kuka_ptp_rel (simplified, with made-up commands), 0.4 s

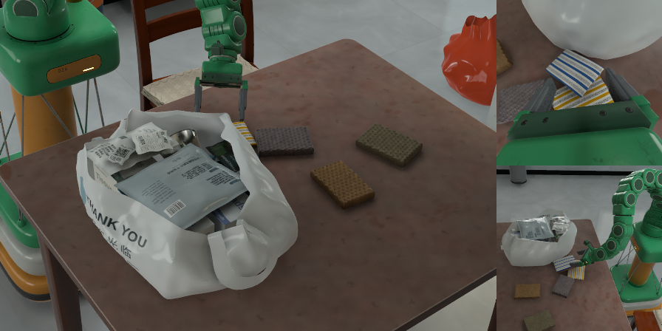R joints -52 12 22 30 70 -25 143, 621 208 90, 62 -45 -64, -55 -83 6, 94. Camera 1959 -665 1232, -63 45 -63, 56 82 3

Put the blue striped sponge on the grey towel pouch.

PTP_REL {A1 0.17, A2 1.57, A3 0.23, A4 -0.50, A5 -2.06, A6 0.57, A7 2.08}
